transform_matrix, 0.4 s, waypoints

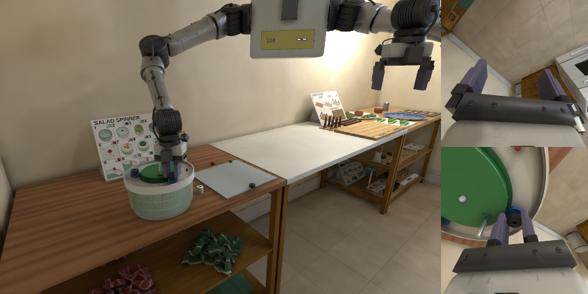R 486 -376 164, -1 0 -100, -2 100 0, 25. L 445 270 445, 0 0 -100, 0 100 0, 94. Base. Camera 1170 -84 498, -93 -17 -32, -18 98 -1
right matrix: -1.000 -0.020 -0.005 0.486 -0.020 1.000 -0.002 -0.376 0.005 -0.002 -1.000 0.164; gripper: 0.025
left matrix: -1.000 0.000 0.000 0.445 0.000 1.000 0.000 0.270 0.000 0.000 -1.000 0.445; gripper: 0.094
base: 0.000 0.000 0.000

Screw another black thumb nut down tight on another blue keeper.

right matrix: -0.661 0.750 -0.002 0.486 0.750 0.661 -0.005 -0.376 -0.002 -0.004 -1.000 0.164; gripper: 0.000
